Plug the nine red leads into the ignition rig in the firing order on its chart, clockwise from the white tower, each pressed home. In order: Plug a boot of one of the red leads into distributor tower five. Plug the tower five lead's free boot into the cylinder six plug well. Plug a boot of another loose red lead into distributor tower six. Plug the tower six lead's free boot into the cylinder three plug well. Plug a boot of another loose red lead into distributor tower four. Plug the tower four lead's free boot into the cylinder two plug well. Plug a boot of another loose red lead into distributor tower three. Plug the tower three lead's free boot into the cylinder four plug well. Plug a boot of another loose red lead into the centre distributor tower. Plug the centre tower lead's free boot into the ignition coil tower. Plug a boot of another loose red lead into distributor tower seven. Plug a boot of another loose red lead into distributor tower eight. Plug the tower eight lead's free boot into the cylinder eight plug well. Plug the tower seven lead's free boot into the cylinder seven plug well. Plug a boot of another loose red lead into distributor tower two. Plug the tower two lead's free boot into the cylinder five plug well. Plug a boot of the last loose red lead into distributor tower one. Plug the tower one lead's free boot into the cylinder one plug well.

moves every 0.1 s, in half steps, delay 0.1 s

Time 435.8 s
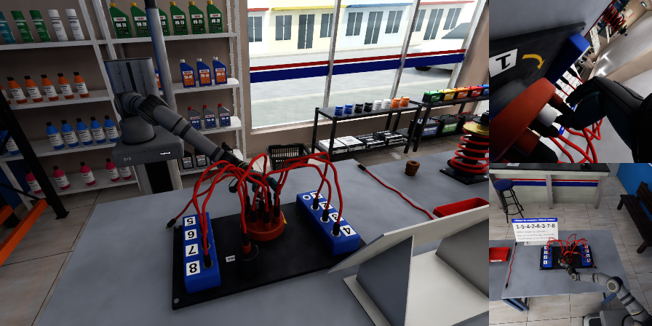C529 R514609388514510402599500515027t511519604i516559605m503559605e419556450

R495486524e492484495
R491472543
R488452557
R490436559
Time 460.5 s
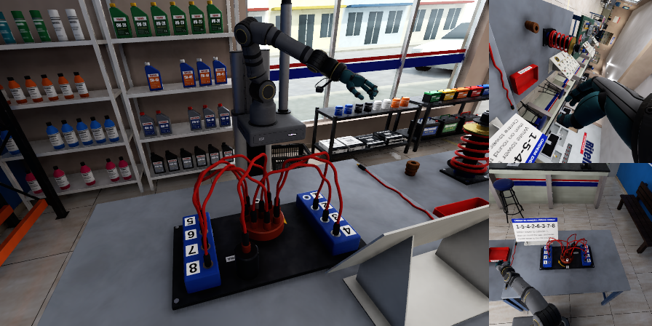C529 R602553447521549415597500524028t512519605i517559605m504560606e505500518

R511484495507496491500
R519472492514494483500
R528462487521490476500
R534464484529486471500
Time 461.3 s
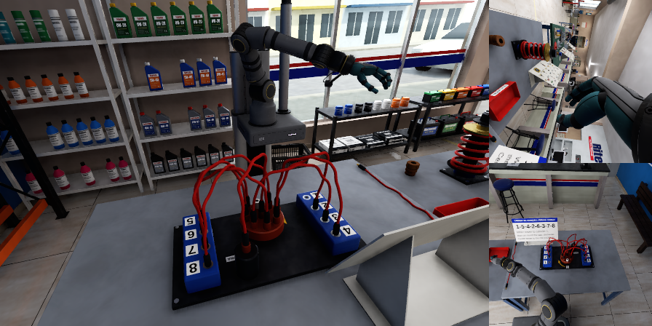C529 R611546443542563435591470530028t512519605i517559605m504560606e502507503

R553620480566484505500e551576399
R551660493567486517500e570582407
R547688511563488531500e585584423
R535700530556488540500e591582440
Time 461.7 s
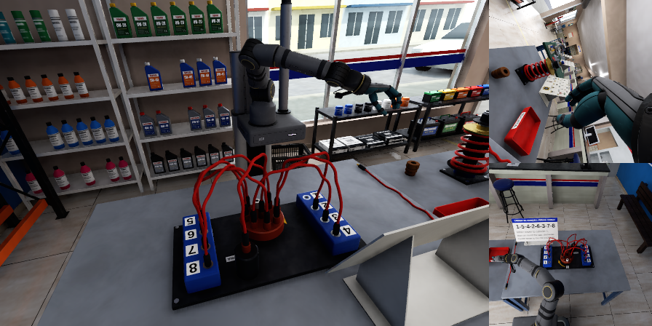C529 R621567440546584470588460524028t512519605i517559605m504560606e510521484

R523696543545490547500e593574458
R509680547535492548500e587566473
R499652546527494545500e576554486
R492616537518494536500e559544492
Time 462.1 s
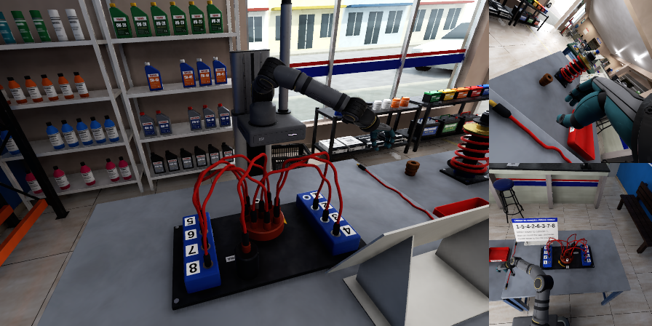C529 R625605448521598502596479520028t512519605i517559605m504560606e527536475

R491576527509496525500e538528498
R493538513504498515500
R495512506
hold
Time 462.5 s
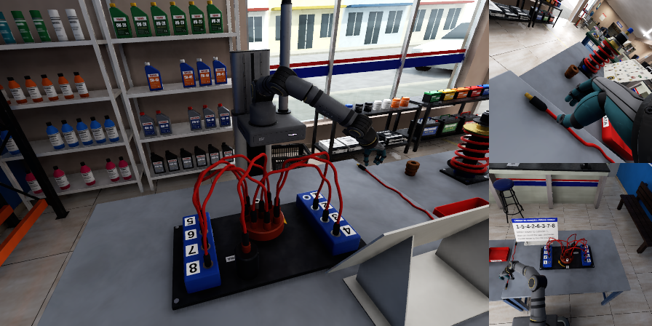C529 R623622454502599511598495522028t512519605i517559605m504560606e536543474

hold
hold
hold
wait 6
R494510517
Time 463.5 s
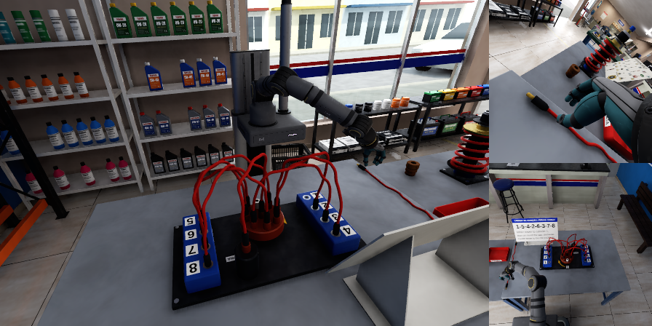C529 R623622454501599511598496522028t512519605i517559605m504560606e536543474

R490524535500498498500
R487536547
R487542545
R490542533500498500500
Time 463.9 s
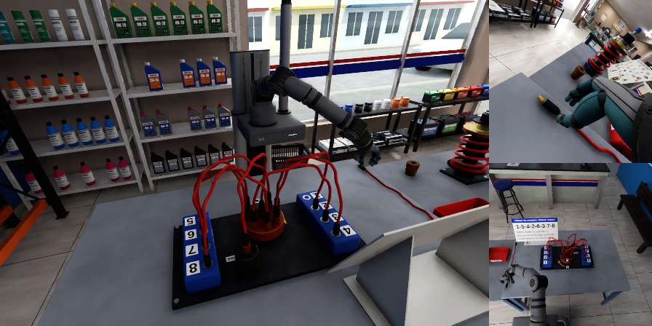C529 R622627460502599511597495522028t512519605i517559605m504560606e534542474

R494536521
R497522510
R498508504
hold
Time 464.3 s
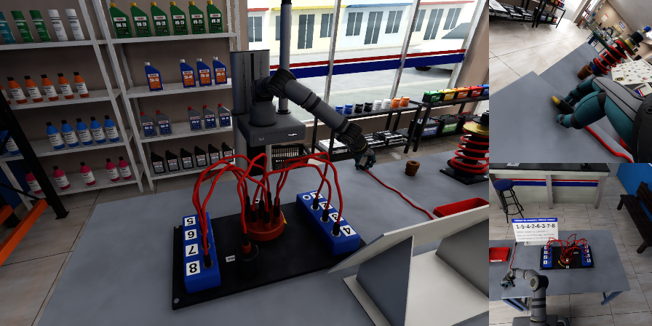C529 R621632464502599511597495523028t512519604i517559605m504560606e534544473

R500506502500500500500t501500500
hold
Rt502500500
hold
R498502500
R498500500t502503500i500497500m500496500
Rt501505500i500495500m500494500
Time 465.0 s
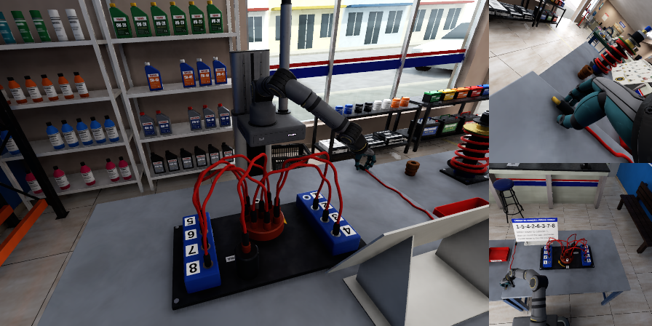C529 R621632464502599511597496523028t512519604i517559605m504560606e534544473

hold
Rt500504500i500495500m500494500
R498500500t500504500i500495500m500494500
Ri500495500m500494500
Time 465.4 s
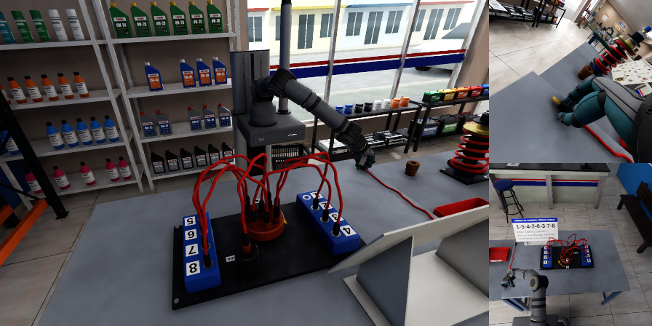C529 R621632464502599511597495523018t513523604i517554605m504554606e534544473

Rt500504500i500495500
Rt500504499i500497499m500498499
Rt501514496i500492497m500496498
Rt502522491i500487494m500493496
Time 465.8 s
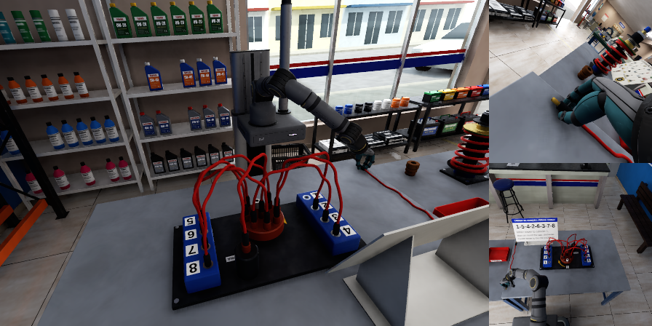C529 R621632464502599511597495523013t513525605i517550606m504550606e534544473

Rt502523490i499486494
Rt503523491i499485494m500491497
hold
Rm501491497
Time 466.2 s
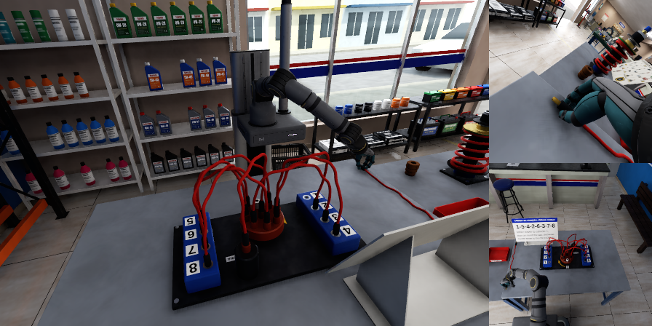C529 R621632464502599511597495523010t513527604i517550605m503550605e534544473

Rt502523491
hold
R498496500500500502500
R494478499497500510500
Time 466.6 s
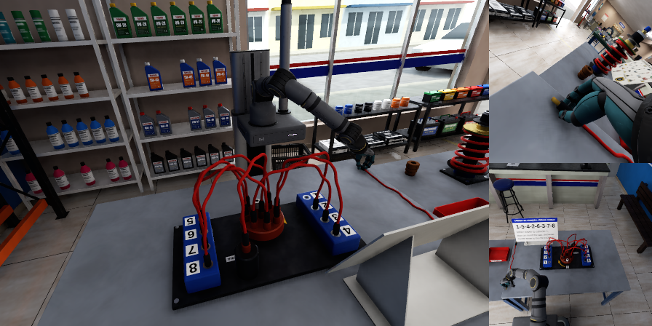C529 R621632464502599511597495523010t513526604i518549605m504549605e534544473

R490454497492498517500
R481436494485494527500
R469428491482492532500
R459430487478490534500
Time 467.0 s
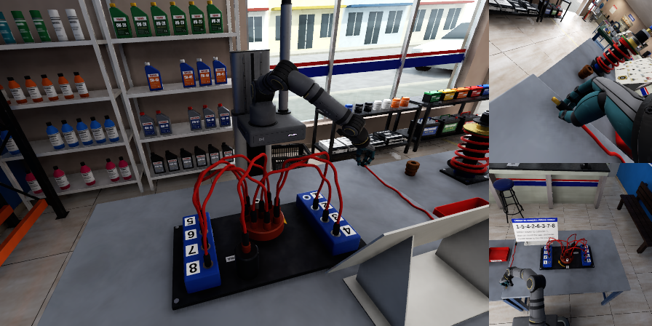C529 R619626463492600506597506524010t513526604i518549605m504549606e537536477

R453434485476488534500
R450438482474488533500
R446442482472488533500
R444444482470490531500
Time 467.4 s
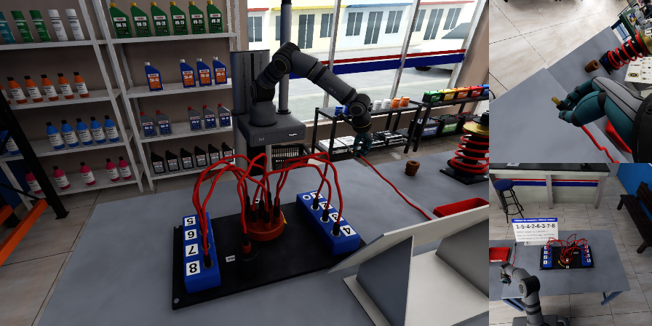C529 R610613460472595490591530528010t513526604i518549605m504550606e540523486

R442446482469490529500
R438448481467490529500
R436448479467490527500
R434446479465490524500
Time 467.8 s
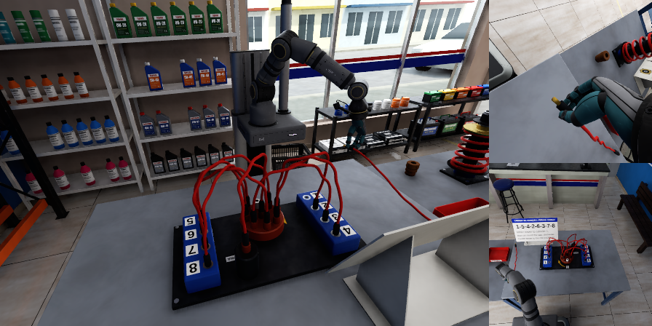C529 R599603456456585470582551526010t512526604i518549605m504550606e539513496

R432444477465490524500
R428442474463490522500
R427442472462488518500t504523491i499486494m500491495
R423440471460488514500
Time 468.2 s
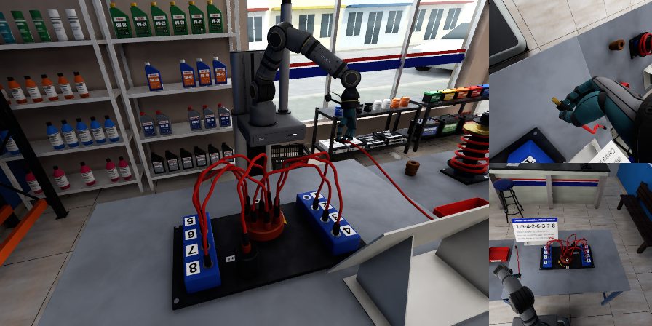C529 R587592451447568449571568517010t512526604i518549605m504550606e536505506

R419438469459488512500
R415434467459490510500
R413434464459488506500
R412432462460486502500
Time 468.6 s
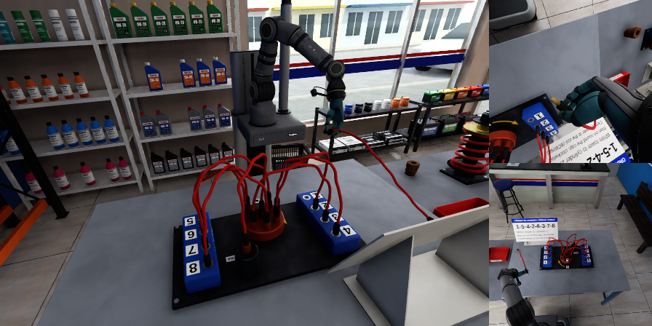C529 R572580445448548430565576503010t513526604i518549605m504550605e530499520

R408430460460486496500
R406428460463486492500
R406428458463486488500
R408428456465492486500
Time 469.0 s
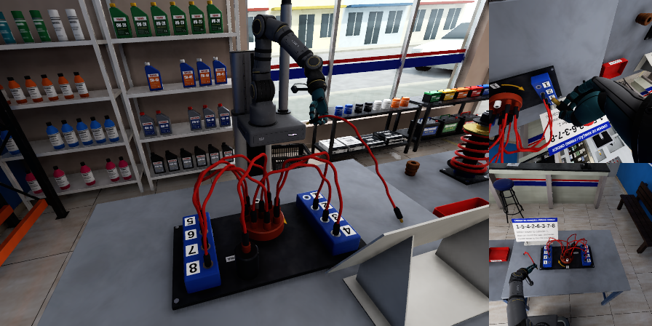C529 R555567437455529415567574490010t513526604i518549605m504550605e523497536

R411430452468502484500
R422440455473504485500e531504528
R434452459479502488500e553504516
R444456462481500488500
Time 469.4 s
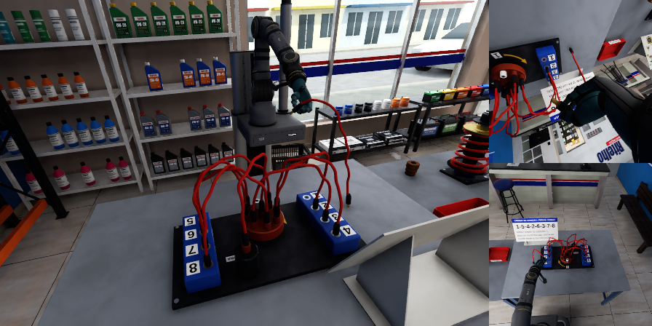C529 R539554428459515410574564477010t512526604i518549605m504550605e523497545

R442460456483490488500t506524490m500490495
R438456445483480486500
R442468443487468489500
R455482449491462491500
